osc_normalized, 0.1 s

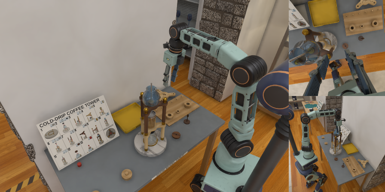R 434 -131 1223, 10 -3 -99, -26 -97 0, 51. Base. Camera 62 721 1846, 42 -66 -62, -85 -53 -1

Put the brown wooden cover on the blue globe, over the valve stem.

[-0.039, -0.053, -0.135, 0.000, 0.009, -0.003, 0.10, 0.000, 0.000, 0.000]
